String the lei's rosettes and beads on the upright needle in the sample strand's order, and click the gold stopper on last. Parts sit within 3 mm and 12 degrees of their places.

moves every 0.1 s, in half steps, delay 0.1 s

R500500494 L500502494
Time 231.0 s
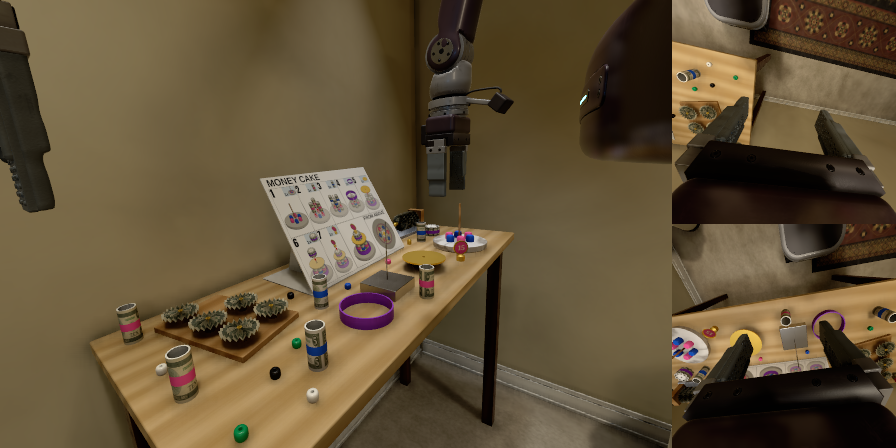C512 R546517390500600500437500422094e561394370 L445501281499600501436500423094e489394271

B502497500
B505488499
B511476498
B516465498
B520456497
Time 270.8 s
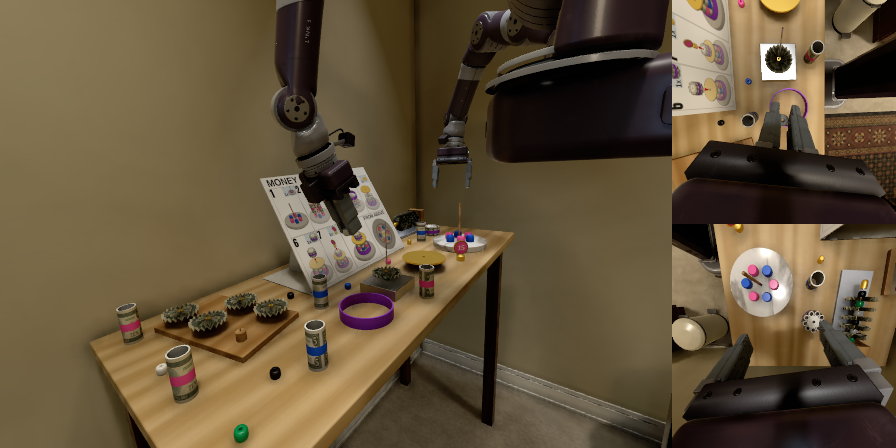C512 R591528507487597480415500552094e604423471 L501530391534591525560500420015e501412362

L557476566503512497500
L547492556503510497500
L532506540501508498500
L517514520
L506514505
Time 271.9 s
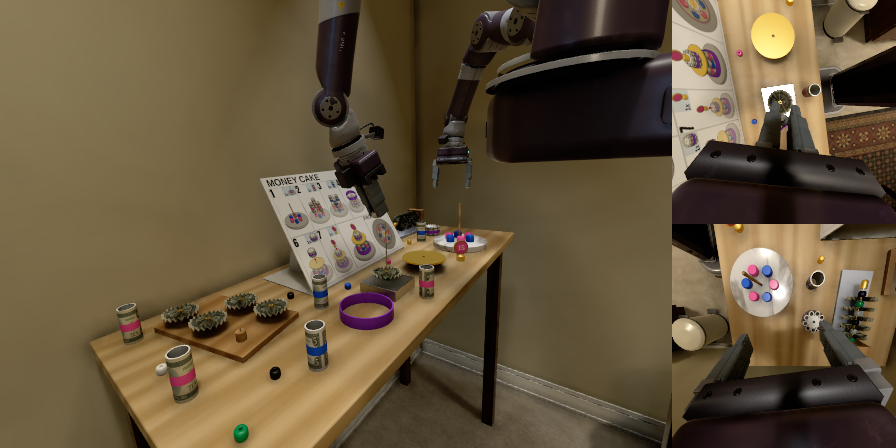C512 R591528507487597479415500552094e604423471 L515527408537590522551500414015e511412373

L515502504
L519502508
L521502510
L519504508
L515506504
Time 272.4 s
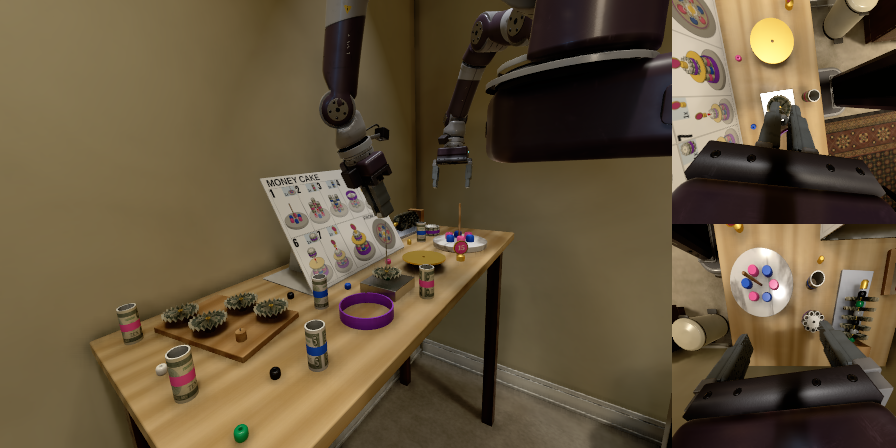C512 R591528507487597480415500552094e604423471 L519528411537590522551500414015e514412375

L507506501
L501504498
L500506497
L500506497
L500508497
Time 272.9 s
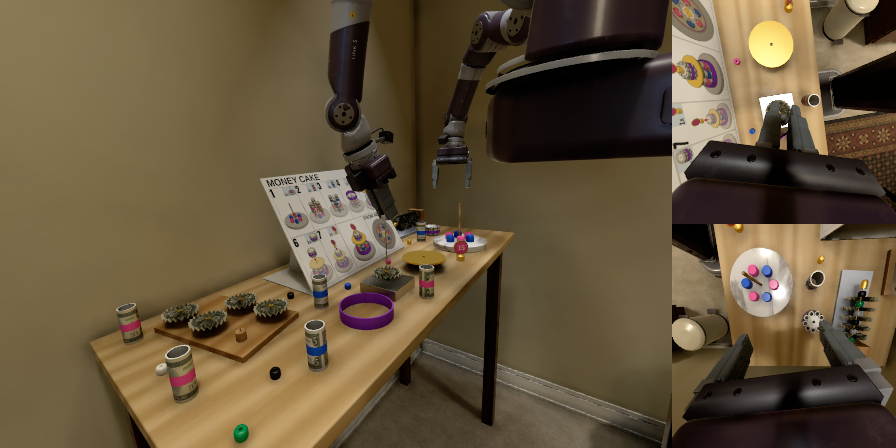C512 R591528507487597480415500552094e604423471 L521530411537590522551500414015e514414377

L500508497
L500512497
L500518497
L501528496
L501538498
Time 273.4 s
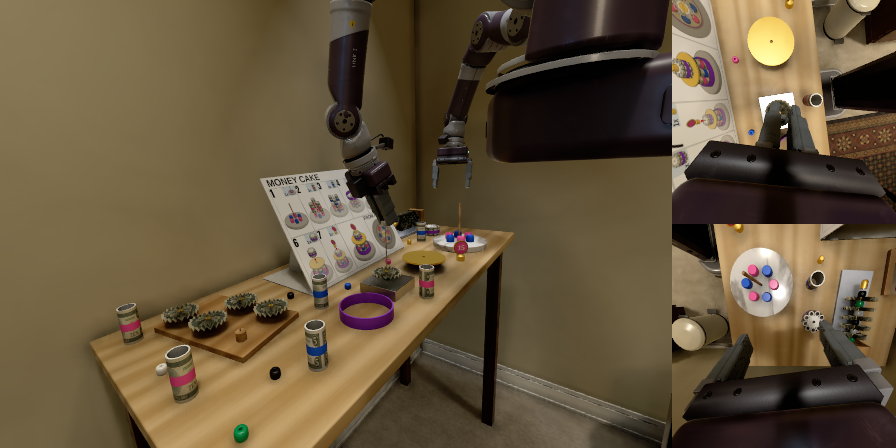C512 R591528507487597480415500552094e604423471 L521533412538590522551500414015e513417378

L501548498e486544520
L500556497e485548521
L500558497
L500558497
L500548497
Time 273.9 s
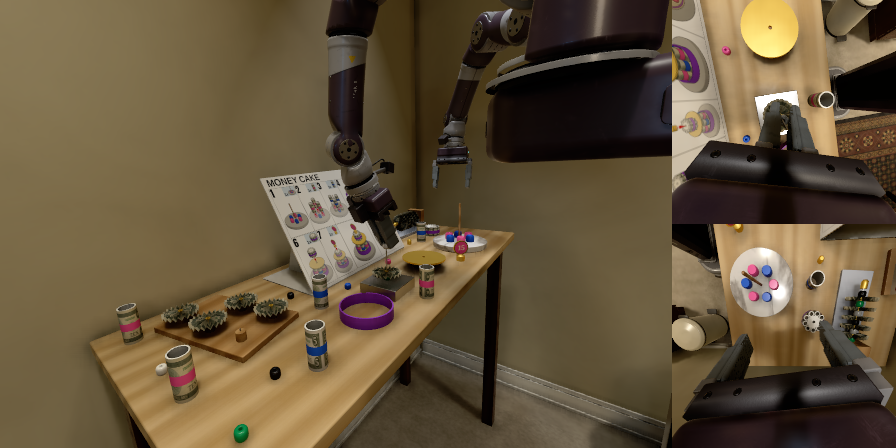C512 R591529507487597479415500552094e604423471 L521547412538590522551499414014e510428383

L500540497
L500528497502500501500
L500518497
L500510497
L500504497
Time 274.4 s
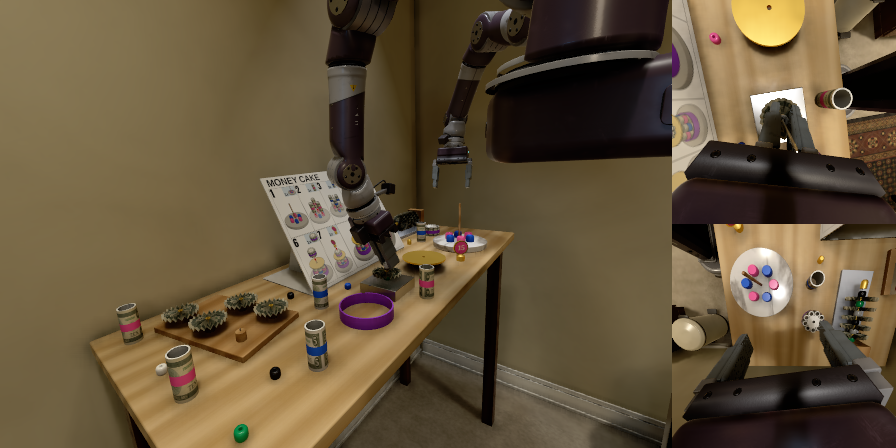C512 R591528507487597480415500552094e604423471 L521557412537590522551500414014e509438384

hold
L500500497
hold
hold
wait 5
L500498497500500500512
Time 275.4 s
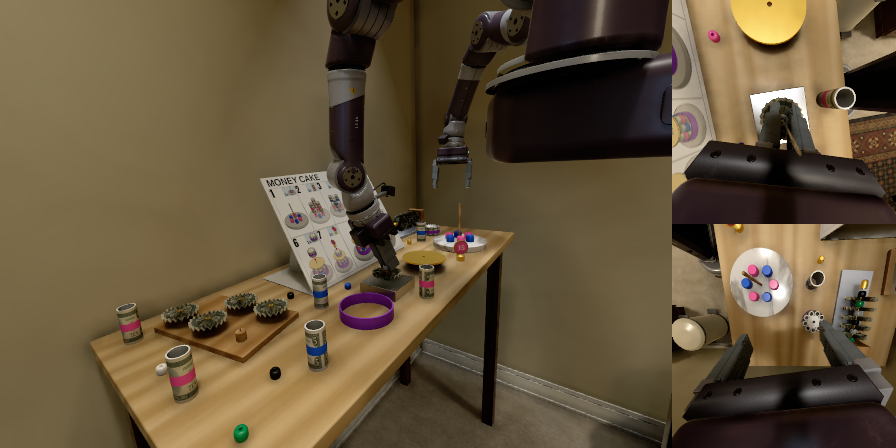C512 R591528507487597479415500552094e604423471 L521558411537590522551500414014e509439384

hold
hold
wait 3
L495484493500500500540
L488468490500498500540
L480456486501490498540
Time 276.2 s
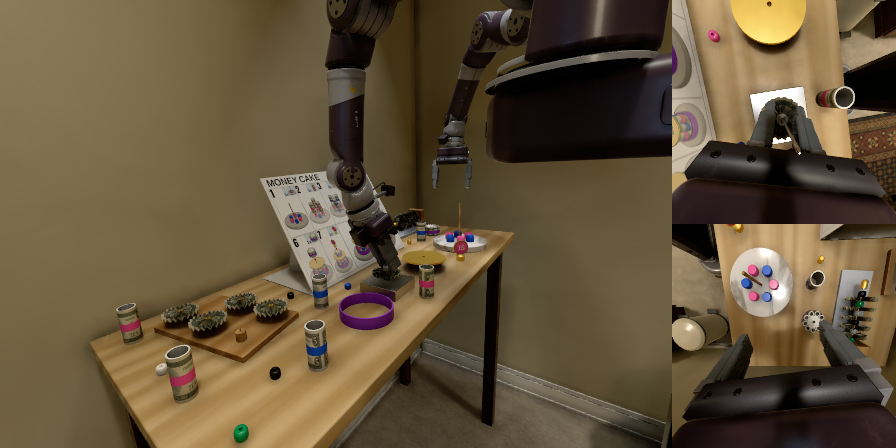C512 R591528507487597479415500552094e604423471 L520557411537590522551500414032e508438384

L473452482501480498513
L464458478500472500500
L457468474500466500500
L451480472500464500500
L446490468500464500500
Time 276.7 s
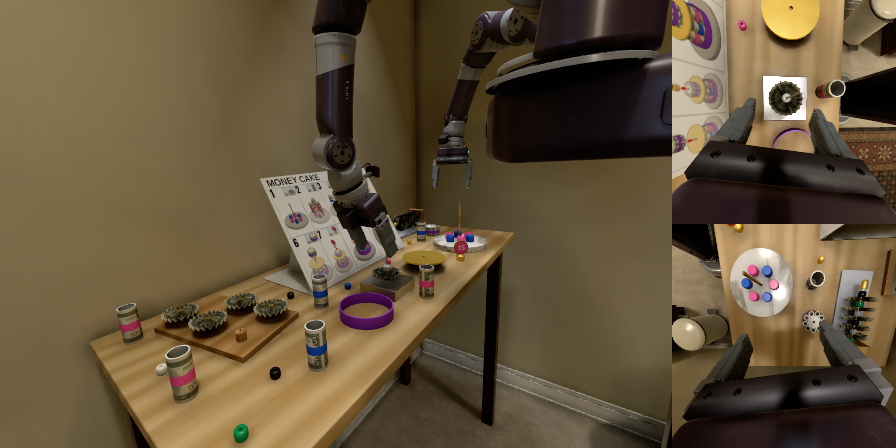C512 R591528507487597479415500552094e604423471 L512546407532590530567500426076e505427376

L447496466500464500500
L447500466499464502500
L446504468499464502500
L446506468500464500500
L447508466500464500500
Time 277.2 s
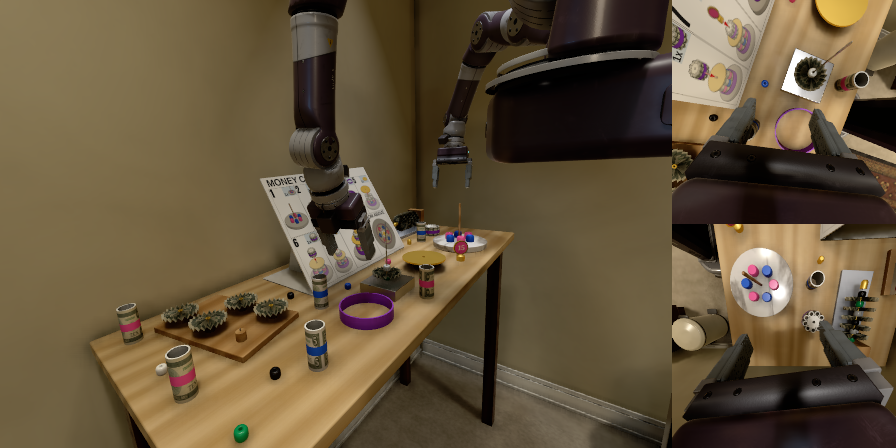C512 R591528507487597479415500552094e604423471 L497546398521590539588500453076e499426365

L446508465499464502500
L446508465499464502500
L445508466500464500500
L446510465500464500500
L446510465499462502500
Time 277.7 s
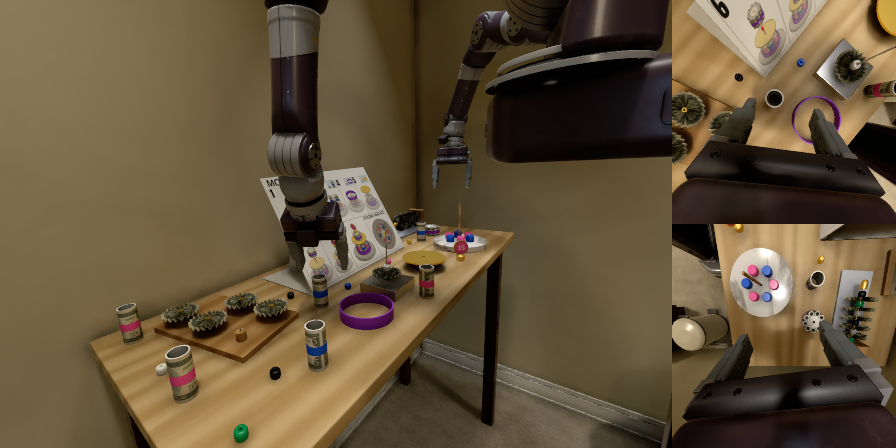C512 R591528507487597479415500552094e604423471 L482548389507590543599500484076e494429356

L446508465499464502500
L446508465499464502500
L450508466500466500500
L453506468500468500500
L461504475499474502500
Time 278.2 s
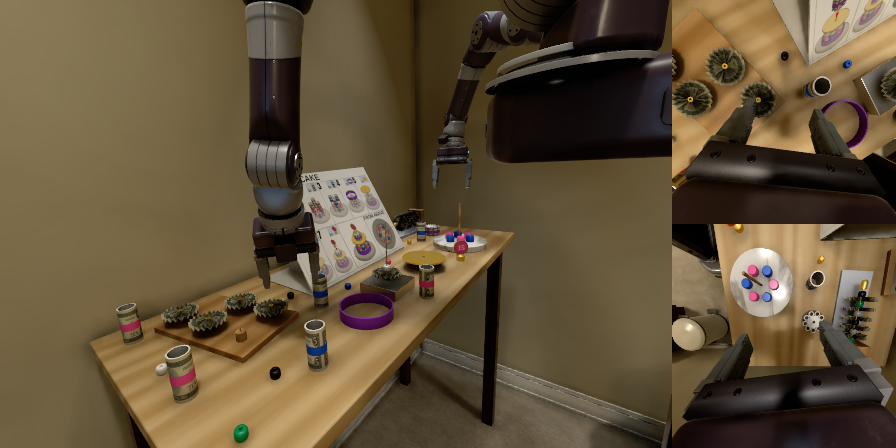C512 R591528507487597479415500552094e604423471 L468551380493590543598499518076e490432349

L470504480499480502500
L480504483499486502500
L486500488502490501500
L494498495
hold
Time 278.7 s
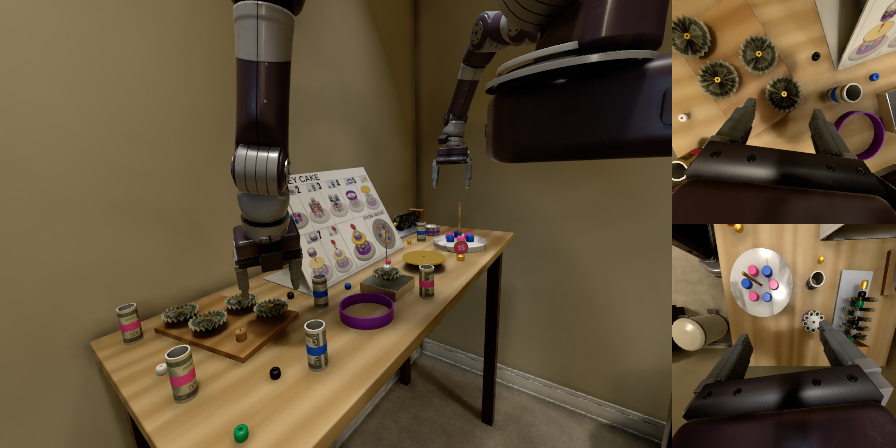C512 R591528507487597480415500552094e604423471 L460552376485590541594500535076e489434346

hold
hold
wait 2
L499508507
L495518519
L490530528
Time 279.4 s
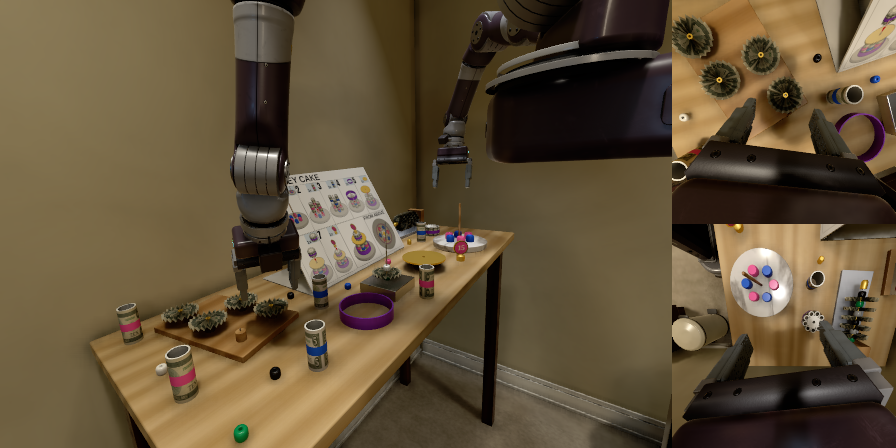C512 R591528507487597480415500552094e604423471 L460553376485590541594500535076e488434346

L490540533
L492544525
L495538512
L500528500
L503518497
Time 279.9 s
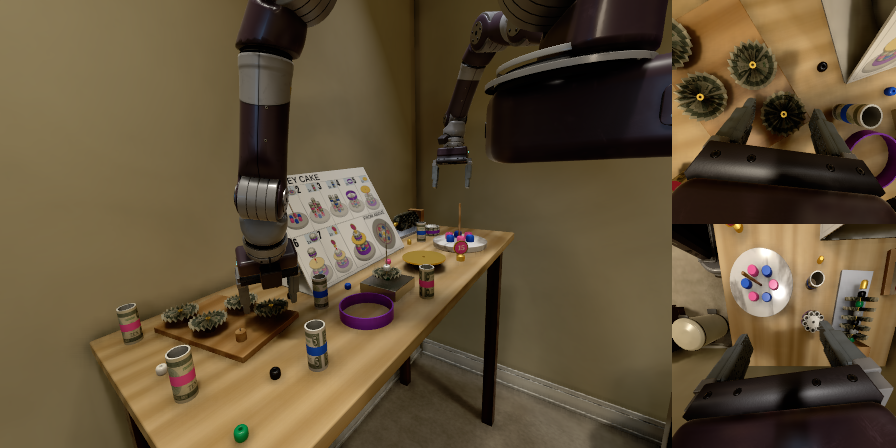C512 R591528507487597480415500552094e604423471 L458563383485590541594500535076e487445351

L501510498
hold
hold
hold
hold
L500498497500500500487
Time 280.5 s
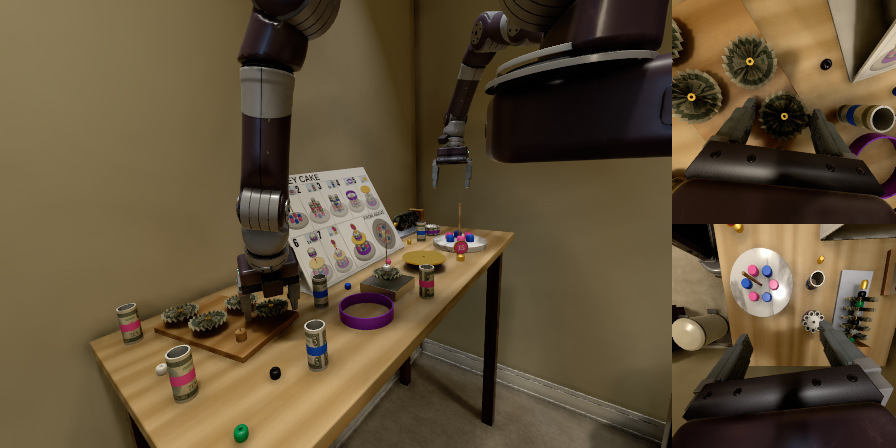C512 R591528507487597480415500552094e604423471 L458566383485590541594500535076e487448351

hold
hold
L501498498
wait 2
L501482498
L501464498500502500500
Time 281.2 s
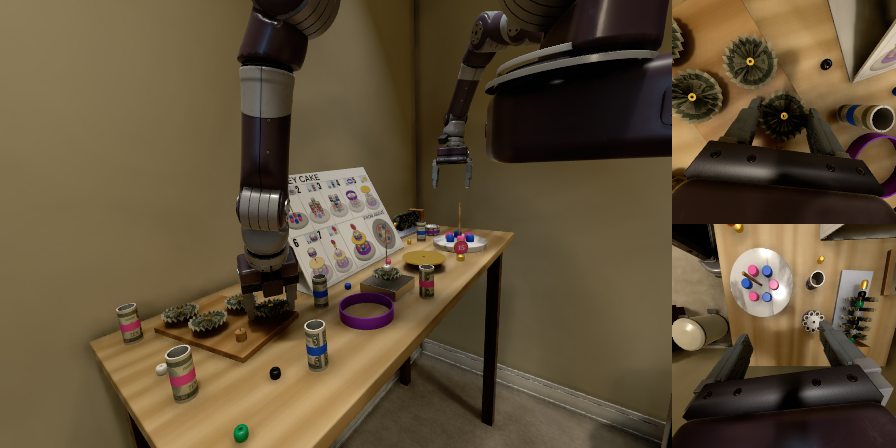C512 R591528507487597480415500552094e604423471 L458566383485590541594500535064e486447351

L503448497500510500500
L504440498500520500500
L507436504500528500500
L509436511500534500500
L516438521500538500500
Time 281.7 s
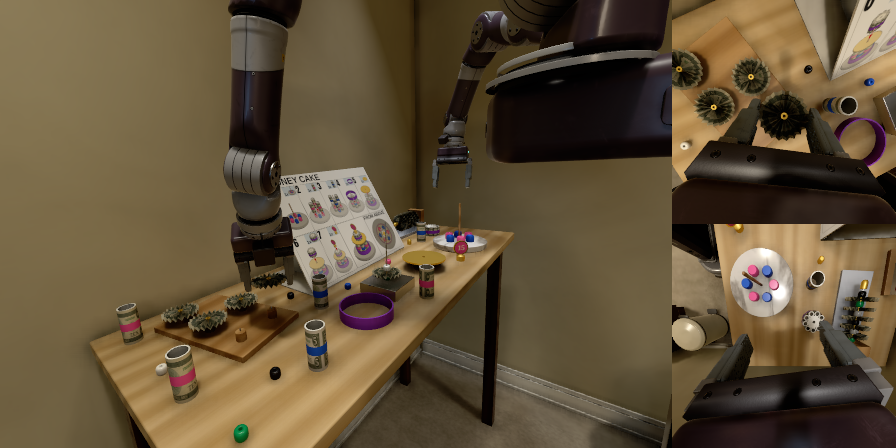C512 R591528507487597480415500552094e604423471 L459551384491590543598501520064e486435351

L521444531500538497500
L526454540500538497500
L531464547501538498500
L537474549501538498500
L544480547500536500500
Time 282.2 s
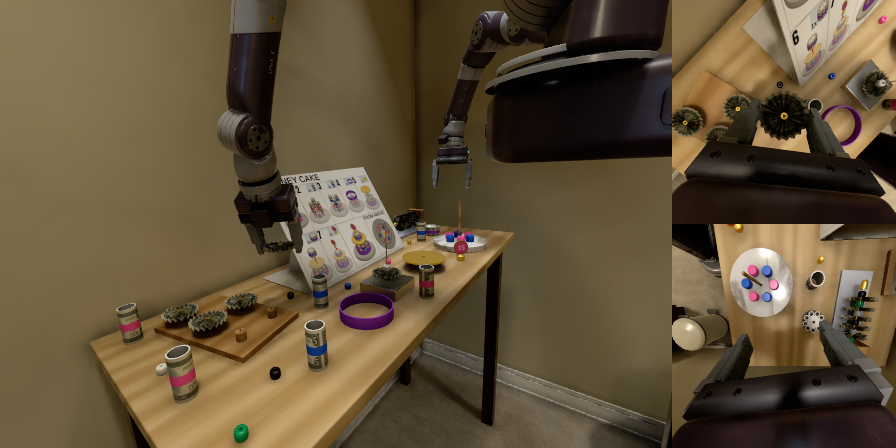C512 R591528507487597480415500552094e604423471 L465538394506590543599500485064e488424355

L553484539500536500500
L561484530501538498500
L564486520501538498500
L566486514501536498500
L568486510501536498500
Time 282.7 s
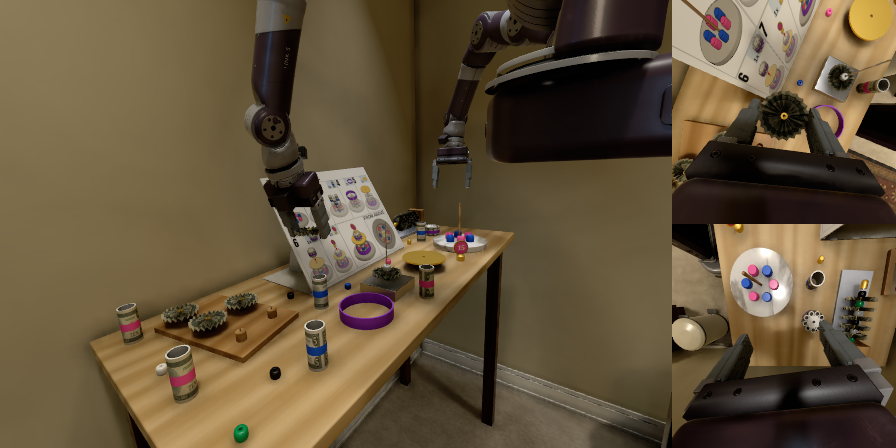C512 R591528507487597480415500552094e604423471 L480534404520590538588500453064e493420364

L569486506500536500500
L568488503500536500500
L570488501501536498500
L567488499501534498500
L561488496501532498500
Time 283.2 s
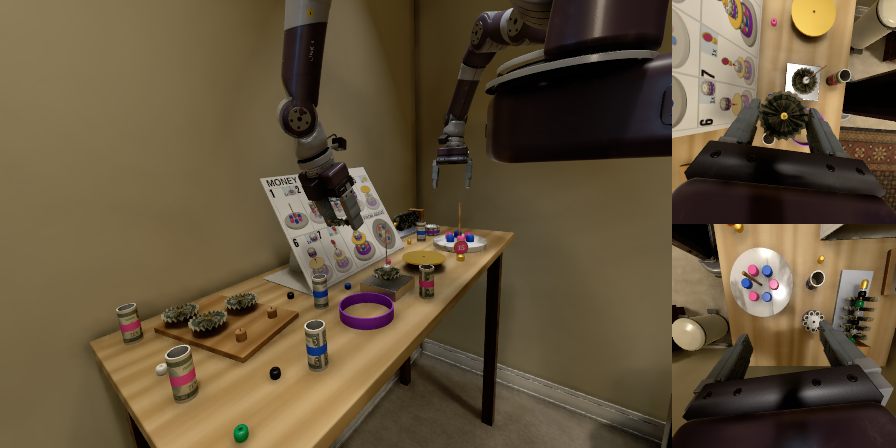C512 R591528507487597479415500552094e604423471 L498531406531590530568500427064e501416369

L551490496500526497500
L538494495498520499500
L528496495500514500500
L518496494500510500500
L508496496
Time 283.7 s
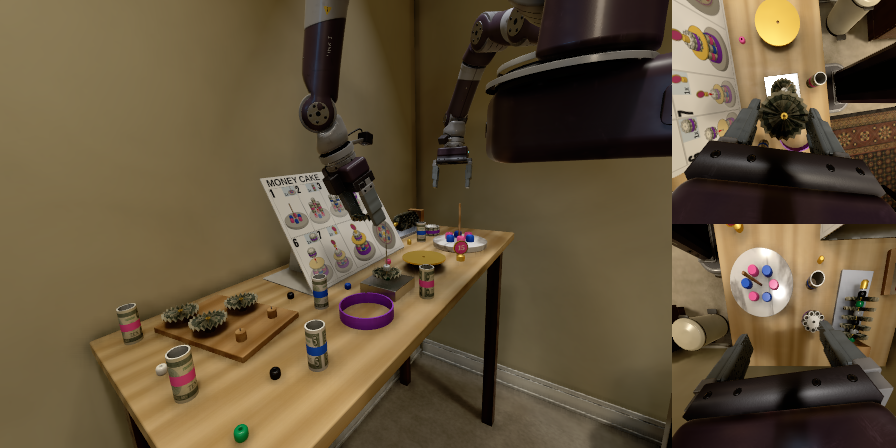C512 R591528507487597479415500552094e604423471 L509530405537590523552500415064e506414372

L501498498501502498500
hold
hold
hold
L512500502
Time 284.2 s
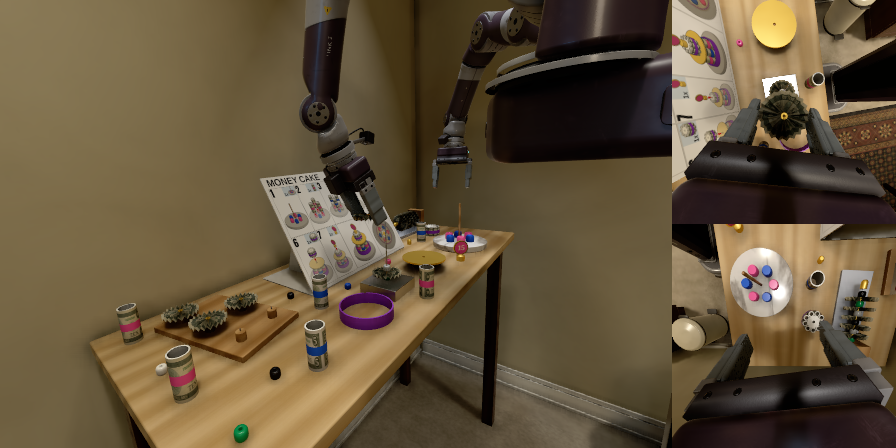C512 R591528507487597479415500552094e604423471 L510530405538590522551500414064e506414372

L524500509
L534502516
L537502518
L532504514
L522506508
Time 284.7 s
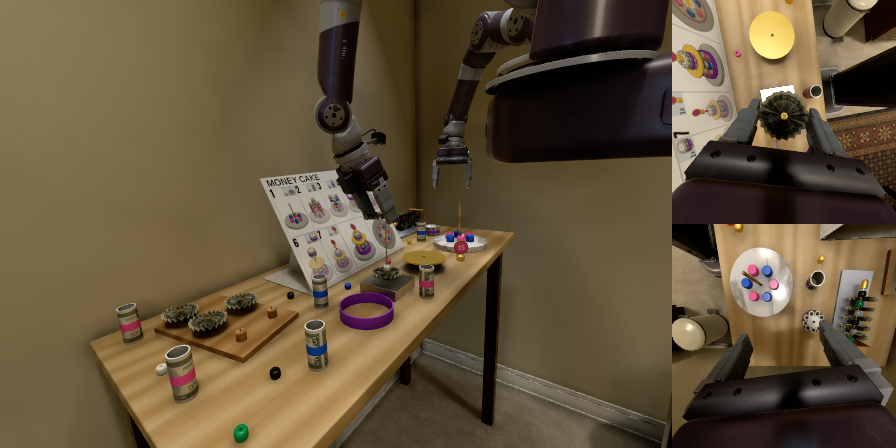C512 R591528507487597479415500552094e604423471 L517530409538590522551500414064e511414376

L510506503
L503506500
L501506498
L500506497
L500508497
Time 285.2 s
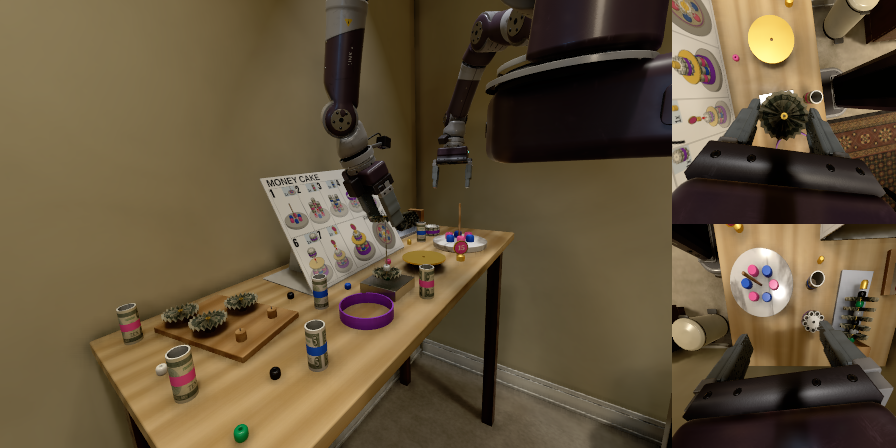C512 R591528507487597480415500552094e604423471 L519532411538590522551500414064e512415378

L501510496
L500516497
L500522497
L500532497
L500542497
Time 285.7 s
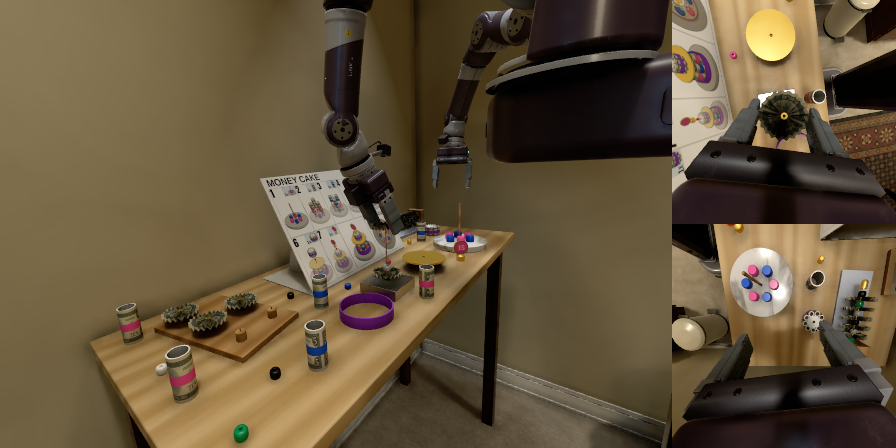C512 R591528507487597480415500552094e604423471 L519537411538590522551500414064e511419379

L500556497
L500562497
L500558497
L500546497
L501534496
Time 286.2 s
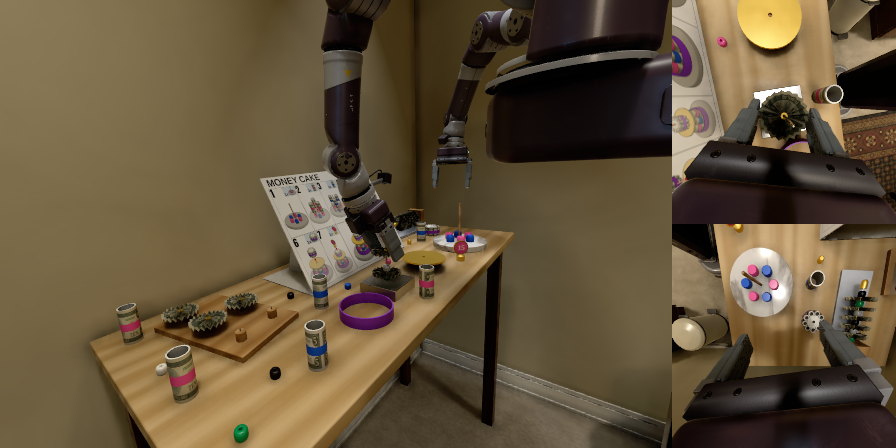C512 R591528507487597480415500552094e604423471 L519552411538590522551499414064e508432382

L501522496
L501512498
L501506498
L498502499
hold
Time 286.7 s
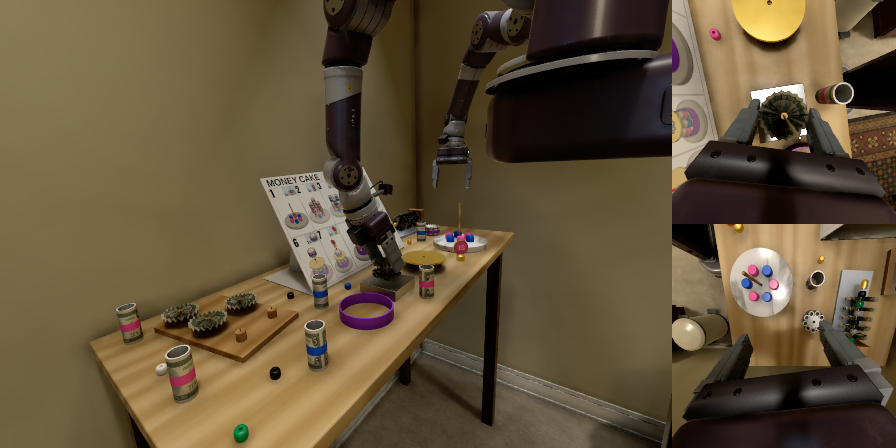C512 R591528507487597480415500552094e604423471 L519557411538590522551500414064e507438384

L500498497
hold
hold
hold
L500498497500500500512
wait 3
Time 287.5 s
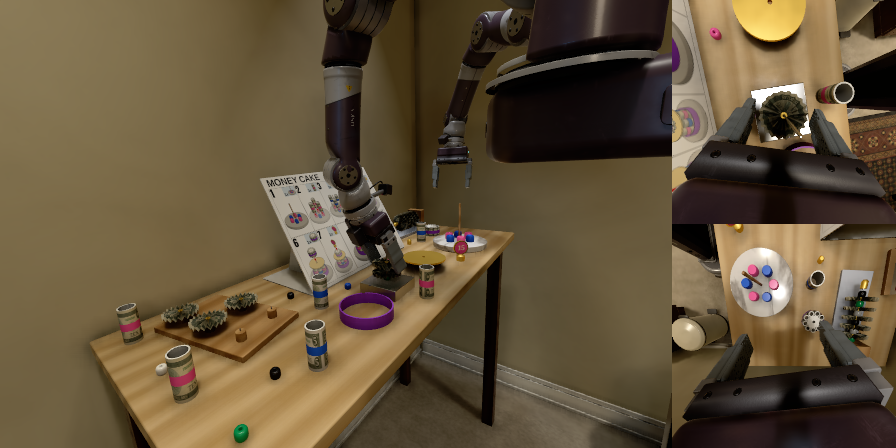C512 R591528507487597479415500552094e604423471 L519557411538590522551500414076e507438383

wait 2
L495486493
L488468490
L471450481
L458442472500498500500
L437452460
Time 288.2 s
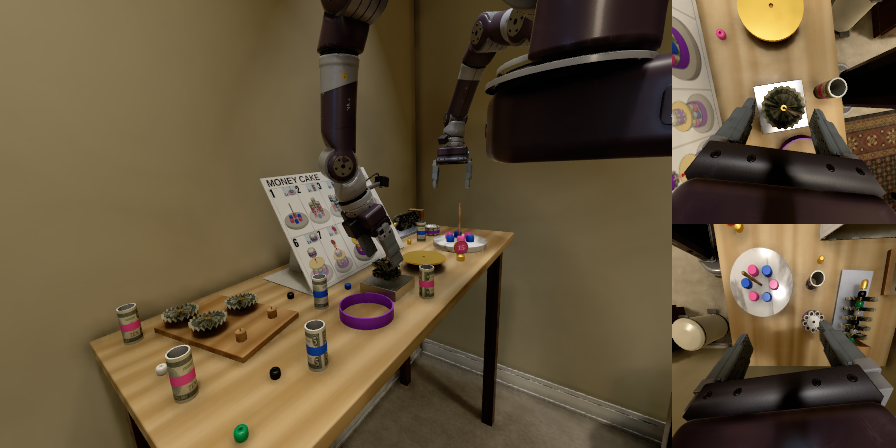C512 R591528507487597479415500552094e604423471 L516551409538590522551500414076e506432381

L419470450500498500500
L410490445498496499500
L409504444
L413512439500498500500
L418516433499498502500
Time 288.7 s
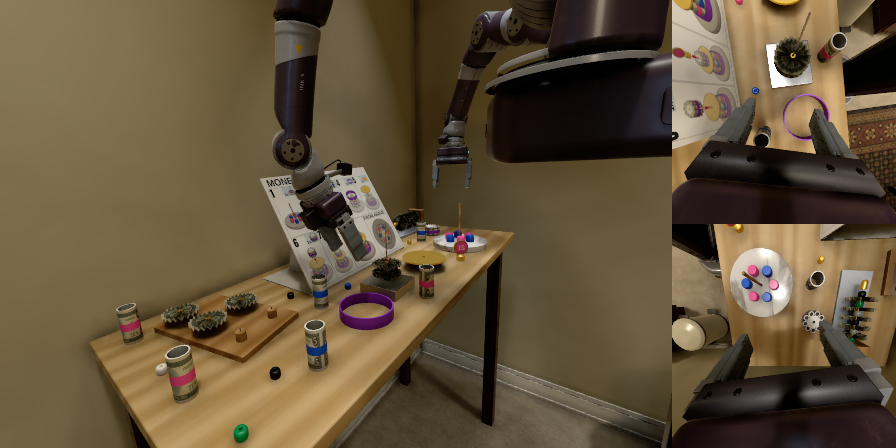C512 R591528507487597479415500552094e604423471 L495545396538590523553500415076e493428368

L425516424499496502500
L433518415
L443518410499498502500
L449518405499498502500
L455518402499496502500
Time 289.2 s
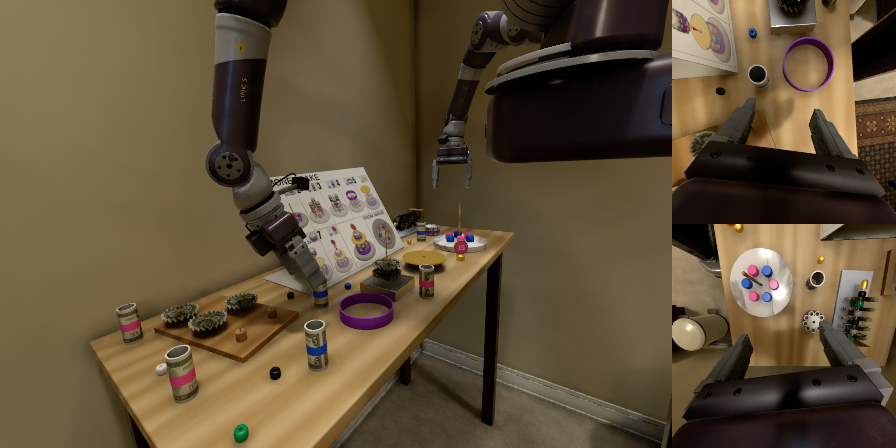C512 R591528507487597479415500552094e604423471 L476549376537590524555500417076e481434352

L460518401
L466516406500498500500
L473514411
L479512425499498502500
L485510440
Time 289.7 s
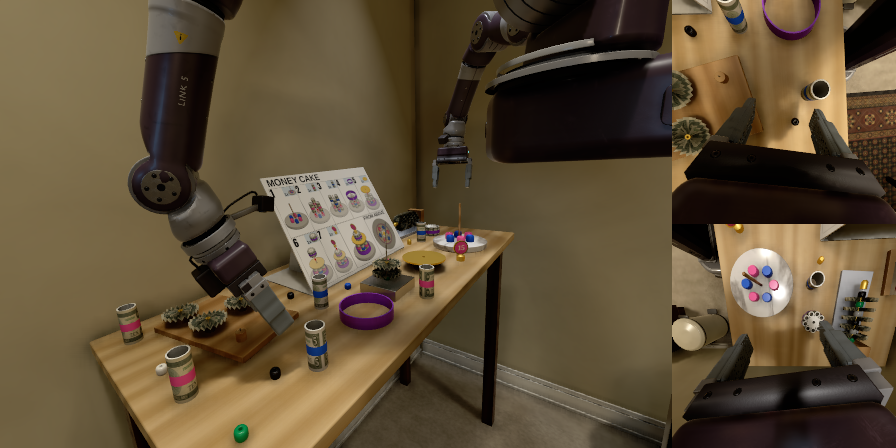C512 R591528507487597480415500552094e604423471 L465554352536590526557501418076e476440334

L491506458
L493504474
L498502487
L501500496
hold
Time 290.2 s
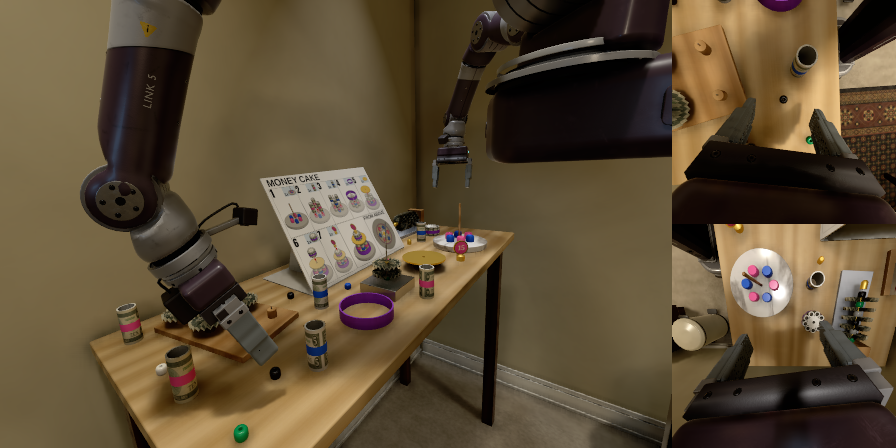C512 R591528507487597480415500552094e604423471 L463555342535590526558500418076e475442327

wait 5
L502498501
hold
hold
hold
L510508503500500500460
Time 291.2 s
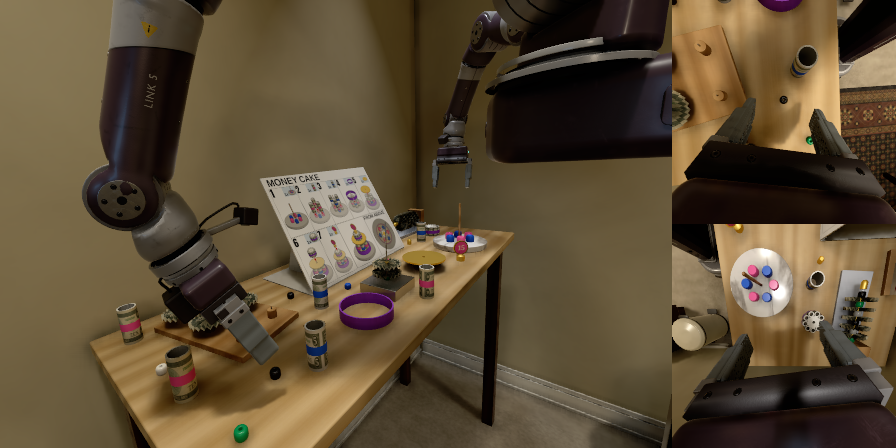C512 R591528507487597480415500552094e604423471 L463555342535590525558500418076e475442327

L518520510500500500460
L526536516500500500460
L530546520500498500488
L524548515
L513544506
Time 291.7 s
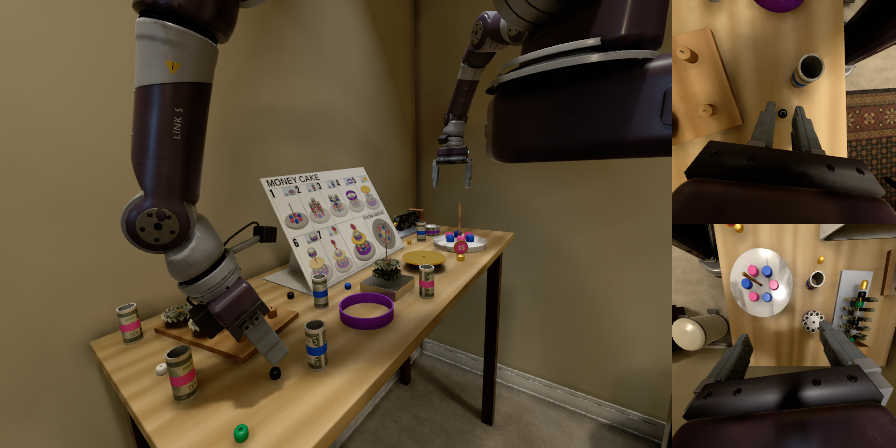C512 R591528507487597480415500552094e604423471 L468564346536590525558500419026e475447329

L504532501
L501520498
hold
hold
hold
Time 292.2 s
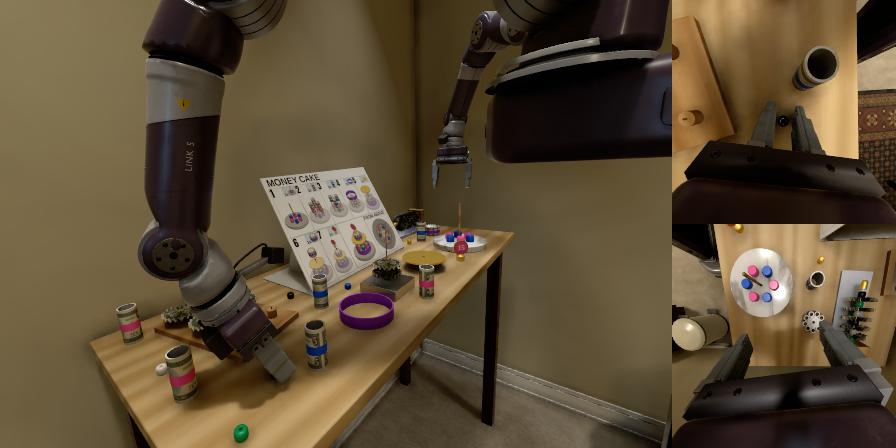C512 R591528507487597480415500552094e604423471 L469570346535590526558500419026e474454330

hold
hold
L501500498500500500487
hold
hold
L501498498500500500496
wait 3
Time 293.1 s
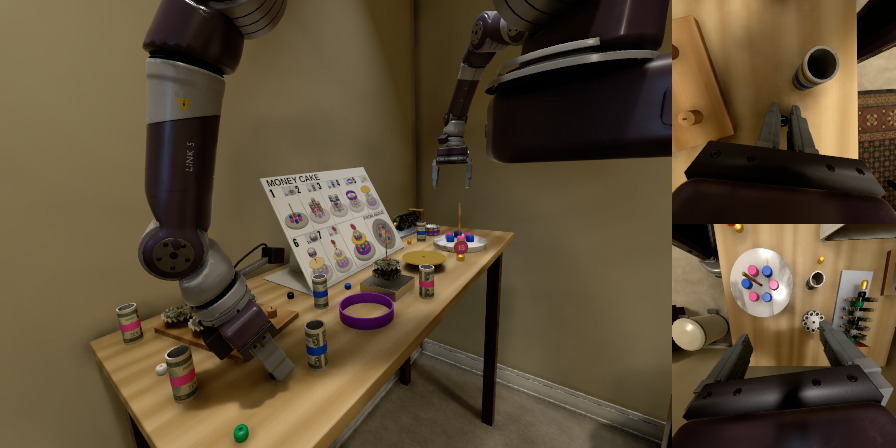C512 R591528507487597480415500552094e604423471 L469570346535590525559500419015e474454330

hold
L500484500
L500464500
L503440500500502500500
L507420504
L519412518501502498500
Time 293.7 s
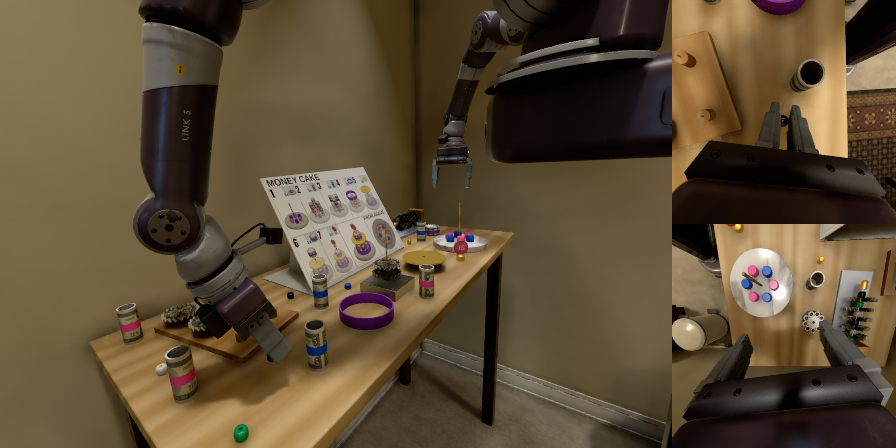C512 R591528507487597480415500552094e604423471 L469561346535590525558500419015e475447330

Re500504500 L530414536501504498500e517416530
L543424555
L553440568500504497500
L560456577
L564466580501502498500
